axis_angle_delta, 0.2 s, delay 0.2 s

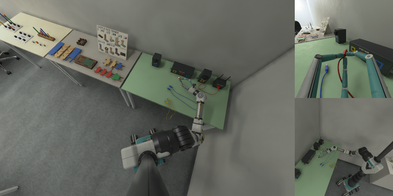R 556 -541 101, 93 29 -24, 14 -86 -50, 9, tips 0 -8 198, 14 8 200, -5 8 198. Base. Camera 44 -28 1099, 38 -10 -92, -28 -96 -1

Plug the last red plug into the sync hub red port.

position: 1.6 -0.5 -1.0; rotation: 0.74 0.02 -0.67 20.7; gripper: 0.0; thumb: 0.0 0.4 -0.1; index: 0.0 0.0 0.0; middle: 0.4 -0.6 -0.2
base: 0.0 0.0 0.0
